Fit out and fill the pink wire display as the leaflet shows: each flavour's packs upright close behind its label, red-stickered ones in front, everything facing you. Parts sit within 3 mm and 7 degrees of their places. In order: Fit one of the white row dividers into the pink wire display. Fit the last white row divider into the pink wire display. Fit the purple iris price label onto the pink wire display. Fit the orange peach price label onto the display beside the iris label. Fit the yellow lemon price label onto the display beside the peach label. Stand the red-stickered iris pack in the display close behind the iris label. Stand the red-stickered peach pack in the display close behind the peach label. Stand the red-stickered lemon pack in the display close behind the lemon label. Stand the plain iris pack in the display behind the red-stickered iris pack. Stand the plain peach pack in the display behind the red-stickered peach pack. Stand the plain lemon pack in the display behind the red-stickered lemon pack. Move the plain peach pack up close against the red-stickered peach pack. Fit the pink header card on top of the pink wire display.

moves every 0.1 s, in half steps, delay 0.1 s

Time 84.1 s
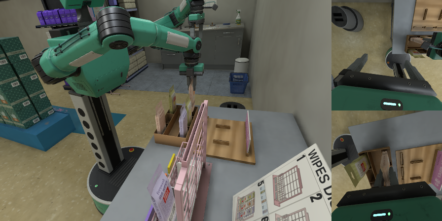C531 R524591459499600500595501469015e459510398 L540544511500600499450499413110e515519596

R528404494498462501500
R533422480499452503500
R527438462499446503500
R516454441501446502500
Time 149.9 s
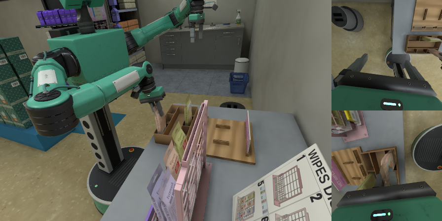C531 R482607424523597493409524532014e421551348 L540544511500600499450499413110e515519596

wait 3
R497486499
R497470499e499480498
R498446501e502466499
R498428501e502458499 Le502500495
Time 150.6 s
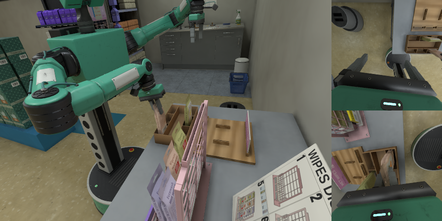C531 R482605424523597493409524532014e421549348 L540544511500600499450499413110e515519596

R497430499
R498440494
R498446479
R501444461
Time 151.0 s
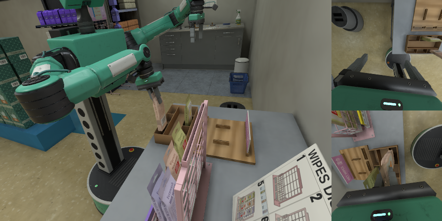C531 R482589423523597493408524532014e421541347 L540544511500600499450499413110e515519596

R506436443499500498500
R510428428
R511426424499500498500
R512426421498500496500
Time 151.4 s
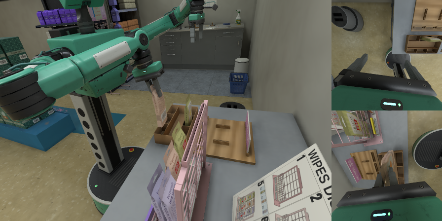C531 R484576410524597493409525532014e413535344 L540544511500600499450499413110e515519596

R515428419
R517430417
R518432414498500496500
R518438414
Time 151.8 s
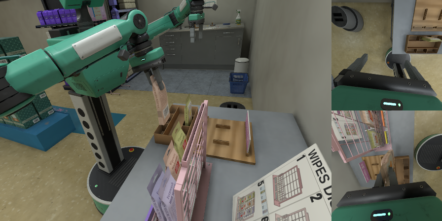C531 R488561393526596492409527532014e404531341 L540544511500600499450499413110e515519596

R518440410498502496500e477480497
R520446409
R523454405498500496500
R524466403498500496500
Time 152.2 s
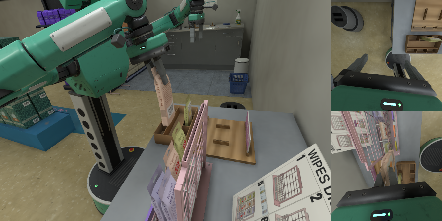C531 R493548373528596492410529532014e398527340 L540544511500600499450500413110e515519596

R524480398
R524496398498500496500
R523522405
R520546415497500497500
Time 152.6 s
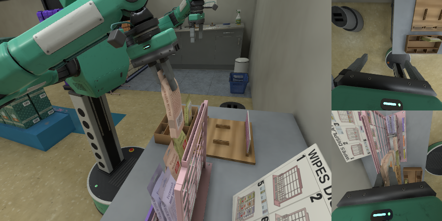C531 R499546352530595492410531532014e397527339 L540544511500600499450499413110e515519596

R514560437
R508564462
R502568484
R499566498
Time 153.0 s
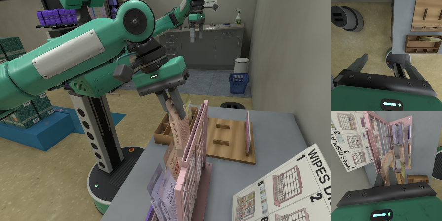C531 R502559340531595491411532531014e396533338 L540544511500600500450500413110e515519596

R496552502
R496534502
R498516501
hold
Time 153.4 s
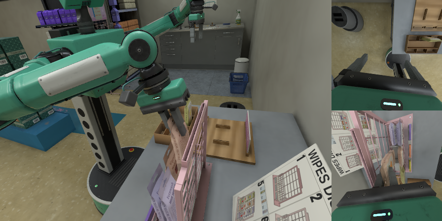C531 R502569339531595491411532531014e394538337 L540544511500600500450500413110e515519596

hold
hold
hold
hold
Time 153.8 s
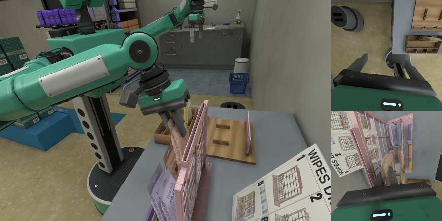C531 R502570339531595491411532531014e394539337 L540544511500600500450500413110e515519596

R497496503
hold
hold
hold
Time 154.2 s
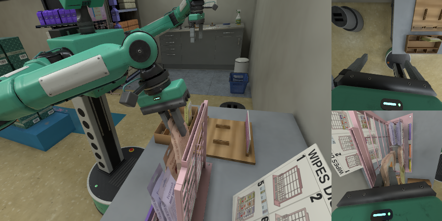C531 R502569340531595491411532531014e394539337 L540544511500600500450500413110e515519596

hold
hold
hold
hold
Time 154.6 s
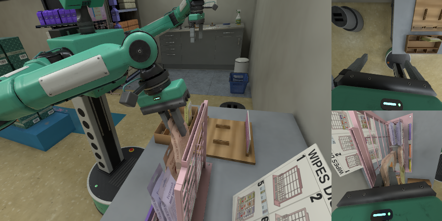C531 R502569340531595491411532531014e394539337 L540544511500600500450500413110e515519596

hold
hold
hold
hold
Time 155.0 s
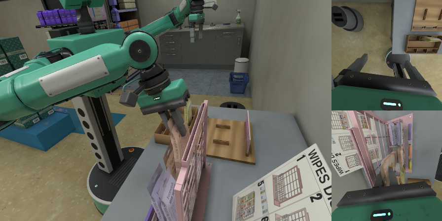C531 R502569340531595491411532531014e394539337 L540544511500600500450500413110e515519596

hold
hold
hold
hold
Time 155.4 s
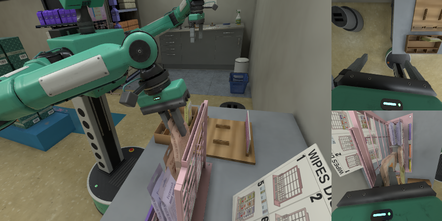C531 R502569340531595491411532531014e394539337 L540544511500600500450500413110e515519596

hold
hold
hold
hold
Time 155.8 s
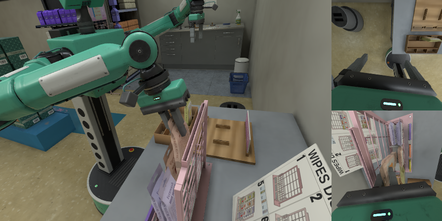C531 R502569340531595491411532531014e394539337 L540544511500600500450500413110e515519596

hold
hold
hold
hold
